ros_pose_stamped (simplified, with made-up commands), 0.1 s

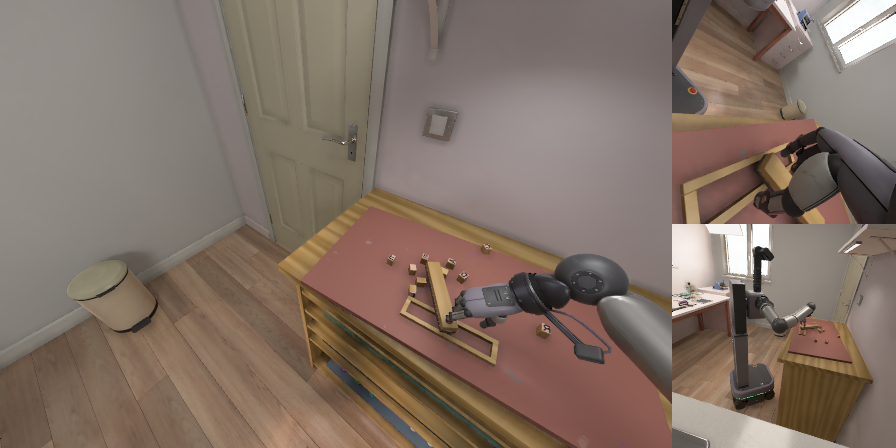R 364 -258 930, 16 -2 -99, 13 99 0, 34, tips 13 7 104, 13 71 105, 5 36 62, -8 34 55. Base. Head 0 40. Camera 135 -2 1374, 77 0 -64, 0 -100 0
pose: {position: {x: 0.3639, y: -0.2582, z: 0.9300}, orientation: {x: 0.065, y: 0.994, z: -0.007, w: 0.082}}
gripper: {position: 0.0338}
thumb: {thumb_x: 0.0128, thumb_y: 0.0073, thumb_z: 0.1043}
index: {index_x: 0.0128, index_y: 0.0713, index_z: 0.1052}
middle: {middle_x: 0.0051, middle_y: 0.0362, middle_z: 0.0620}
ring: {ring_x: -0.0084, ring_y: 0.0339, ring_z: 0.0555}
base: {forward: 0.0000, left: 0.0000, turn_left: 0.000}
head: {pan: 0.000, tilt: 0.699}

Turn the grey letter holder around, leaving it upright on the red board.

pose: {position: {x: 0.3742, y: -0.2370, z: 0.9255}, orientation: {x: 0.048, y: 0.995, z: -0.004, w: 0.087}}
gripper: {position: 0.0337}
thumb: {thumb_x: 0.0129, thumb_y: 0.0072, thumb_z: 0.1043}
index: {index_x: 0.0128, index_y: 0.0715, index_z: 0.1052}
ring: {ring_x: -0.0084, ring_y: 0.0340, ring_z: 0.0556}
head: {pan: 0.001, tilt: 0.700}
